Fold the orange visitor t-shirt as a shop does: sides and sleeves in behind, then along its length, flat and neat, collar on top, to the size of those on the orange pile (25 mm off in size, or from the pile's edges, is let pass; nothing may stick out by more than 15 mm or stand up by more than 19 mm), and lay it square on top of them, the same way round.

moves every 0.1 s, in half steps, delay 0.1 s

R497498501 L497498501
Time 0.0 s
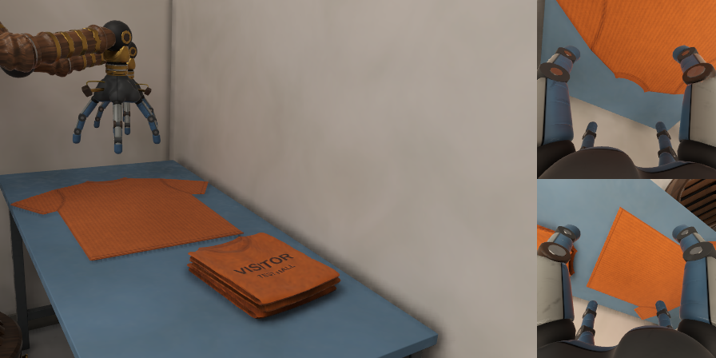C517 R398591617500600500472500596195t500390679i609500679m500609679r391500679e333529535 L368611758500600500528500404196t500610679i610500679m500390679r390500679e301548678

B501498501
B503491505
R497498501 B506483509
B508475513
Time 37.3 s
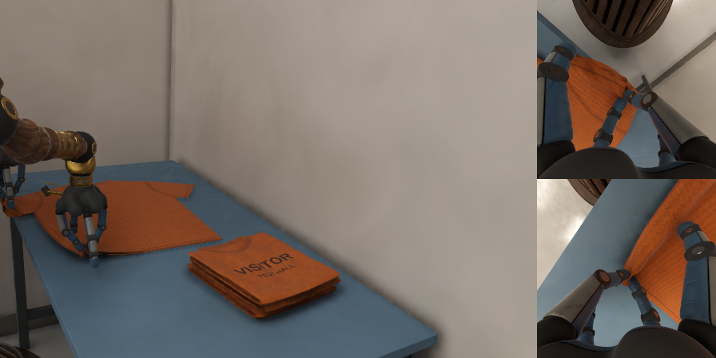C517 R382661586500600500584500554000t500493679i616500677m500512679r385500677e373555489 L287661674500600500416500446000t500506680i615500677m500488680r385500677e207566612

L497500501
hold
L499498502
R501494503497498501500 L507484505
R505490504496498505500 L515468510
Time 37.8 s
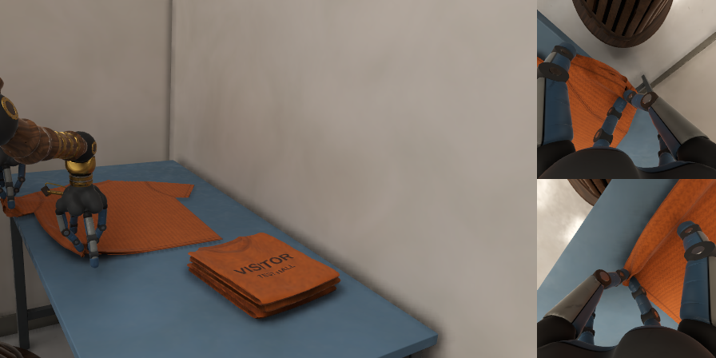C517 R382661586500600500584500554000t500493679i616500677m500512679r385500677e373555489 L287660674500600500416500446000t500506680i615500677m500488680r385500677e207566612

R504490506495500507500 L520464514
R504490506495500507500 L522464515
R506488507495500507500 L522464515
R508490507495500507500 L526464516
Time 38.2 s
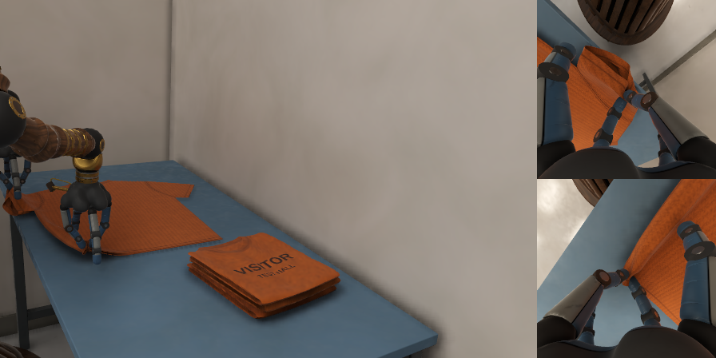C517 R383659587495600496584506554000t500493679i616500677m500512679r385500677e375555491 L292652677500600500416500446000t500506680i615500677m500488680r385500677e210568614

R507492505493500508500 L527464519
R509490505493500508500 L526464521
R508490507495500509500 L530464522
R508492507494500511500 L534462524
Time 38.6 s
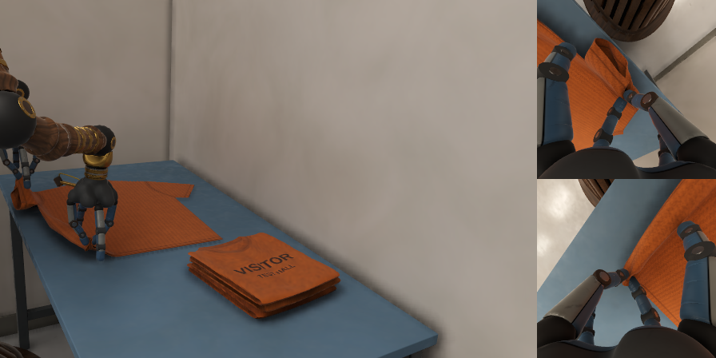C517 R386657588489599492583514554000t500493679i616500677m500512679r385500677e378556495 L299644681500600500416500446000t500506680i615500677m500488680r385500677e215572618

R510492508491500512500 L534462524
R510492508491500512500m500459467 L536466524
R510492508491500512500 L536470524
R510494508491500512500 L535474526
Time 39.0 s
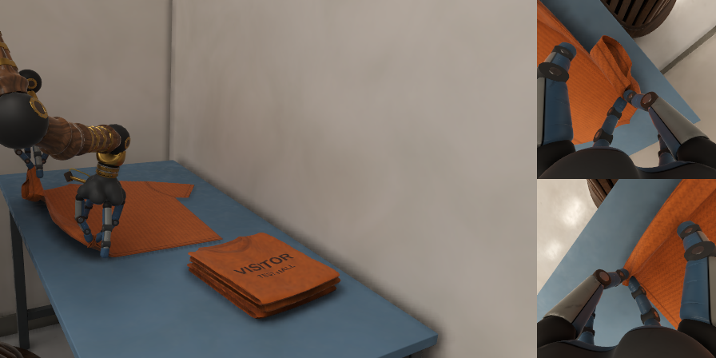C517 R388655589480597486581525553000t500493679i616500677m500512679r385500677e382557501 L308636687500600500416500446000t500506680i615500677m500488680r385500677e223577624

R510496508491500512500 L535478526
R510496508493500512500 L536480524
R511496511492500514500 L538480525
R512496509491500514500 L538482525
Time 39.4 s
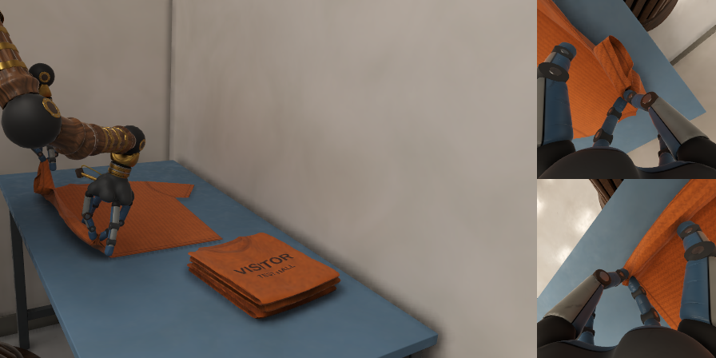C517 R391654591469593480578537551000t500492680i616500677m500512678r385500677e386558510 L317630693500600500416500446000t500506680i615500677m500488680r385500677e235583633

R512496509489500513500 L538486525
R512496509491500512500 L534488524
R506498507495500507500 L520492516
hold
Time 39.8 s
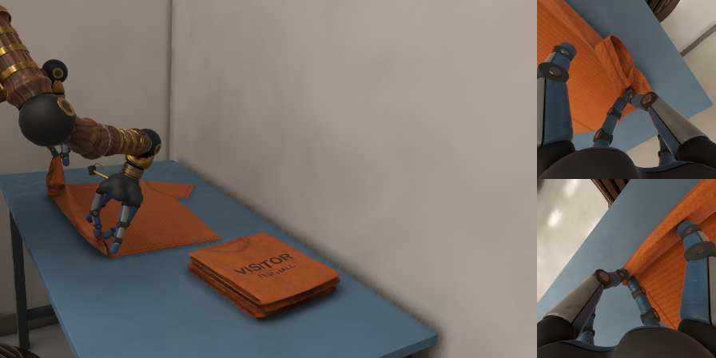C517 R393654593461588474574547548000t500492680i616500677m500512678r385500677e390559517 L325628698500600500416500446000t500506680i615500677m500488680r385500677e243585639

L496498499
hold
hold
hold
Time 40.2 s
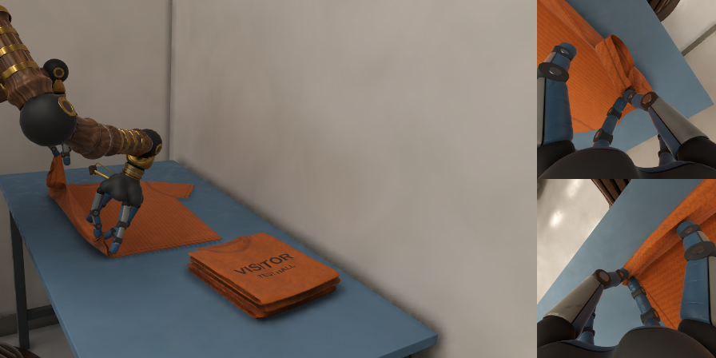C517 R393654593461588474574547548000t500492680i616500677m500512678r385500677e390559517 L324627697500600500416500446000t500506680i615500677m500488680r385500677e243585639

R499500502
hold
hold
hold
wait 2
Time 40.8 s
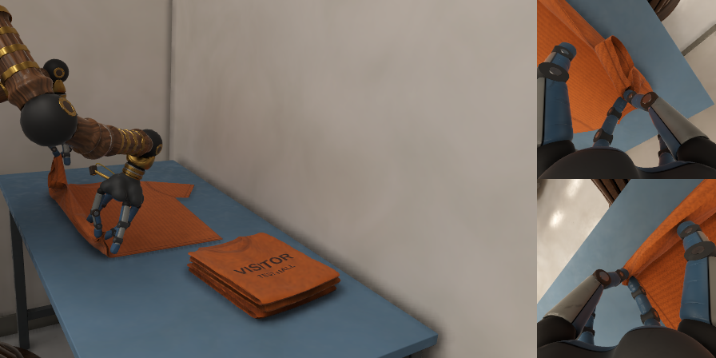C517 R393654593461588474574547548000t500492680i616500677m500512678r385500677e390559517 L325628698500600500416500446000t500506680i615500677m500488680r385500677e243585639

hold
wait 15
R505500504498500506500 L514502509
R512502509496502511500 L527504519499502502500
R514502509493502512500 L533506525499502504500
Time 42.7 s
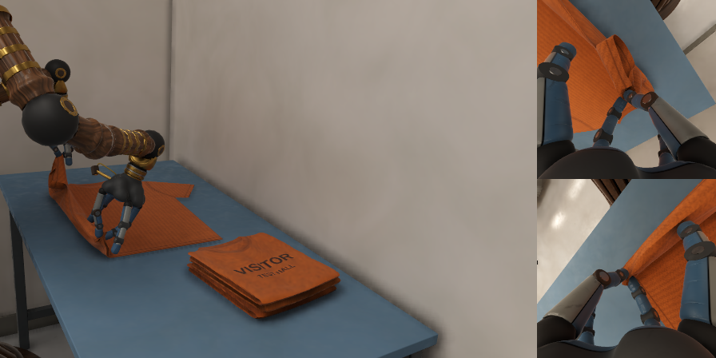C517 R394654593458587473573550547000t500492680i616500677m500512678r385500677e390559519 L327628699500600500416500446000t500506680i615500677m500488680r385500677e244585640

R512502509491500512500 L533510525499500504500
R510502508494500511500 L532512523497500503500
R510502508494500511500 L531512520496500505500
R511504506493498508500 L533516521496500505500
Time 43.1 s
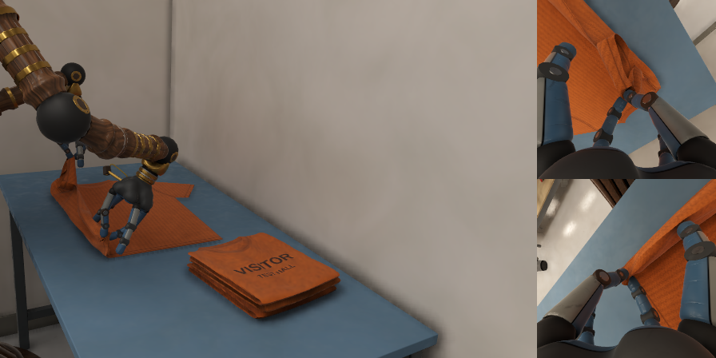C517 R397655595450581469568559544000t500492680i616500677m500511678r385500677e393559527 L335631704496600498416496447000t500506680i615500677m500488680r385500677e253587647

R510504508493500508500 L534520524495500507500
R512504509494500511500 L534524524495500509500
R510506508494500511500 L536530524494500511500
R508508507495500509500 L534532524493500512500
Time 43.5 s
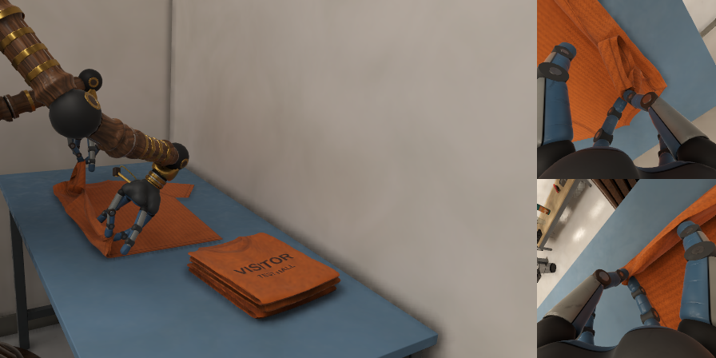C517 R400656597443574464562567540000t500492680i616500677m500511678r385500677e397559539 L344637710488599493416486447000t500506679i615500677m500488680r385500677e267586657

R508508507495500507500 L532530523491500512500
R509508505493498506500 L531532520491500514500
R507506505493500506500 L532532518491500514500
R503504503496500505500 L528520511495500507500e537488542
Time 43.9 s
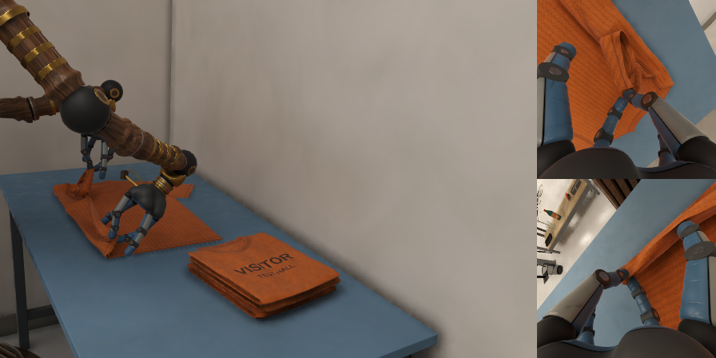C517 R402658598439569461558572537000t500492680i616500677m500511678r385500677e399558546 L350644714478597486419474448000t500507680i615500677m500490679r385500677e277585665

R501500503 L518508505497500503500e513490539
R498498499499500502500 L502506505497500503500e503492542
R498500499 L496508505497500503500e500492540
R499500502499500502500 L498510506497500503500e507492533
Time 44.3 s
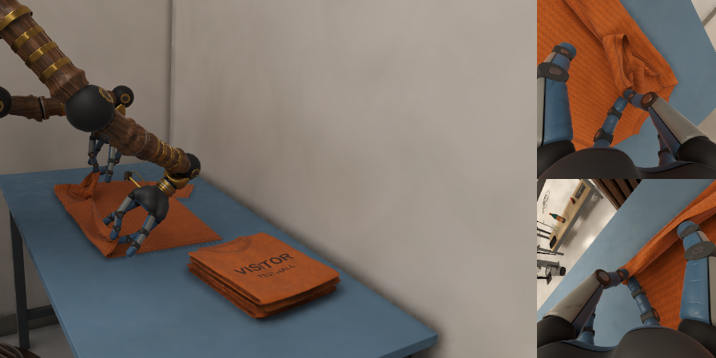C517 R402658599437567460556574536000t500492680i616500677m500511678r385500677e399558550 L353647715473595483420468449000t500507680i615500677m501490679r385500677e282582674

R499500502 L503508508497500503500
R500502500499500502500 L507508505496500505500
R502502501497500503500 L511514506495500507500
R503502503496500505500 L515522510493500512500
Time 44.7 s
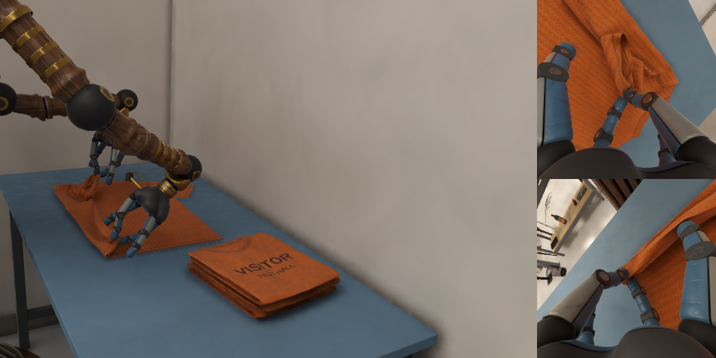C517 R403659599436565459555576535000t500492680i616500677m500511678r385500677e400557552 L354649717469593481421463450000t500507680i615500677m501490679r385500677e284581679

R503504503496500505500 L518528513490498515500
R503506503496500505500 L518526513490498515500
R503506503498498506500 L515524512491500514500
R504504501498498506500 L512524509491500514500
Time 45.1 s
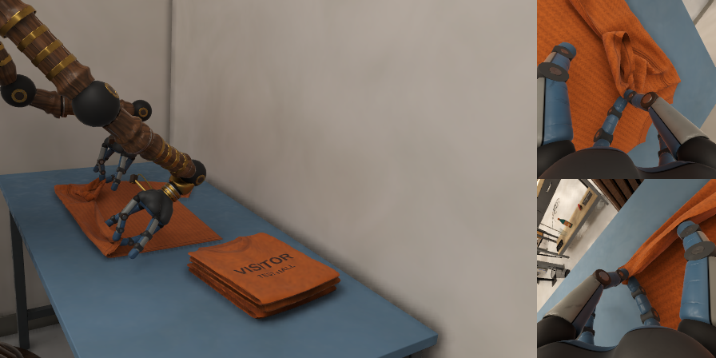C517 R404660600433561458552579533000t500492680i616500677m500511678r385500677e400557560 L358655719458587474427450453000t500507680i615500677m501490679r385500677e295574688

R502504501496500505500 L511522506491500514500
R502504501497500503500 L509520505491500512500
R500502500497500501500 L505514504495500509500
hold
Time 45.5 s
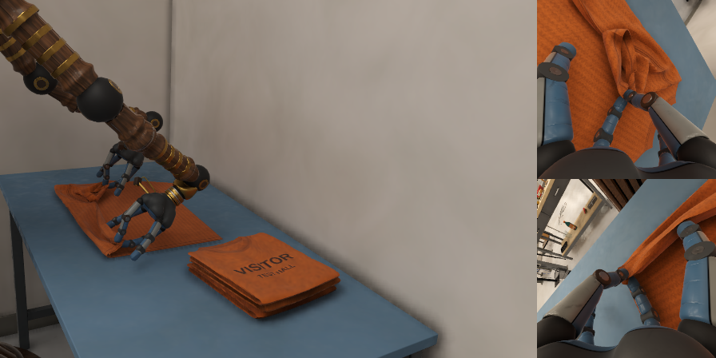C517 R405662601431558456548582531000t500492680i616500677m500511678r385500677e399556569 L360660721448579467433439457000t500507680i615500677m501490679r385500677e311563696

hold
R496496499
hold
hold
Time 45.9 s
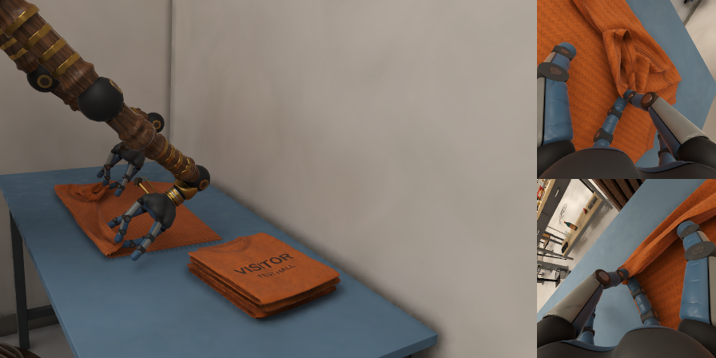C517 R405662601431558456549582531000t500492680i616500677m500511678r385500677e399555570 L361660721448579467434439457000t500507680i615500677m501490679r385500677e313561697

hold
hold
R495496496 L499496497
hold
